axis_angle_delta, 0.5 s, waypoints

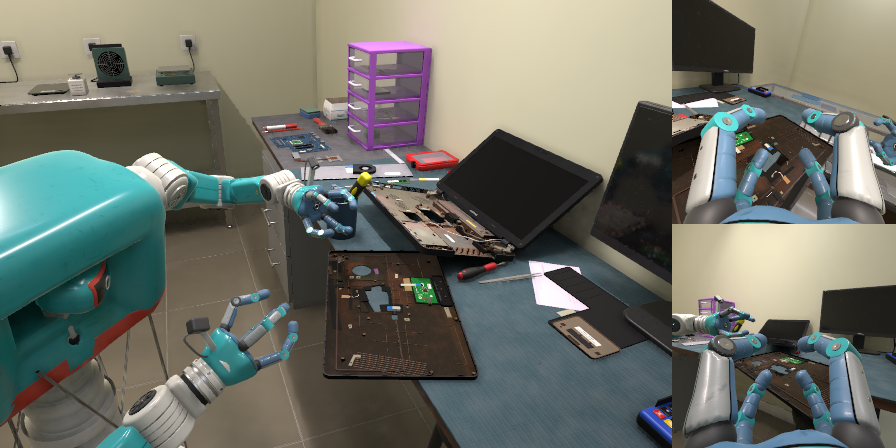R 455 114 112, 31 90 31, 76 -4 -65, 49, tips 0 -33 123, 29 0 122, 0 29 122, -29 0 122. L 429 383 142, 92 -38 1, -21 -48 85, 56, tips 0 34 123, 35 0 123, 0 -35 123, -34 0 123. Camera 782 -343 564, -39 79 -47, 89 45 0

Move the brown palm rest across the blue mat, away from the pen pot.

right position: -0.5 7.5 -9.3; rotation: -0.41 0.33 -0.85 32.6; gripper: 5.6; thumb: 0.0 -0.2 0.0; index: 0.6 0.0 0.1; middle: 0.0 0.6 0.1; ring: -0.6 0.0 0.1
left position: -7.9 -0.5 -11.7; rotation: 0.94 -0.29 0.15 13.6; index: 0.0 0.0 0.0; middle: 0.0 0.0 0.0; ring: 0.0 0.0 0.0
